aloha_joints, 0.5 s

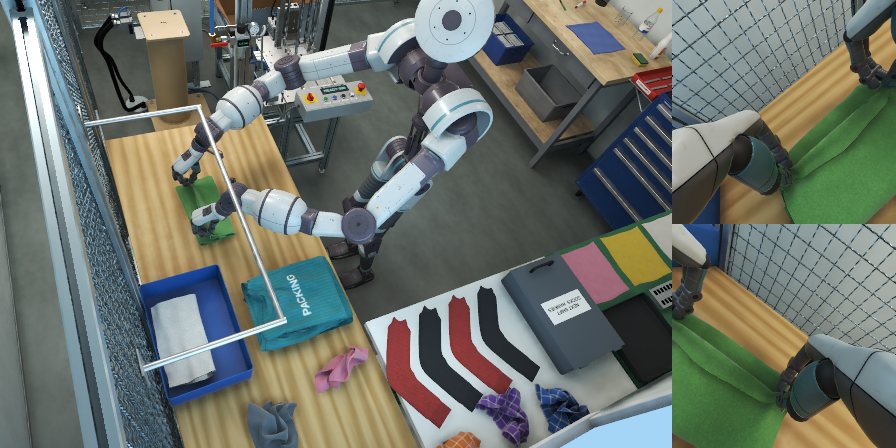R joints 60 30 -61 67 43 -56 29, 847 -190 52, -7 0 -100, 99 12 -7, 0, tips 23 50 152, 29 71 155, 6 66 153. L joints 65 22 -71 67 40 -57 41, 838 52 50, -7 1 -100, -99 15 7, 0, tips 21 -47 154, 29 -68 156, 5 -64 155. Torso joints 569. Base. Camera 1045 1035 1669, -36 -44 -82, -90 38 19
[1.129, 0.381, -1.246, 1.170, 0.695, -0.990, 0.710, 0.00, 0.021, -0.047, 0.154, 0.029, -0.068, 0.156, 0.005, -0.064, 0.155, 1.045, 0.521, -1.063, 1.178, 0.750, -0.973, 0.504, 0.00, 0.023, 0.050, 0.152, 0.029, 0.071, 0.155, 0.006, 0.066, 0.153, 0.569, 0.000, 0.000, 0.000]

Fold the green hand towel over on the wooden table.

[1.126, 0.377, -1.246, 1.161, 0.692, -0.982, 0.709, 0.00, 0.025, -0.082, 0.138, 0.029, -0.043, 0.145, 0.007, -0.052, 0.148, 1.051, 0.520, -1.081, 1.165, 0.757, -0.954, 0.505, 0.00, 0.025, 0.077, 0.139, 0.029, 0.049, 0.145, 0.006, 0.059, 0.149, 0.569, 0.000, 0.000, 0.000]
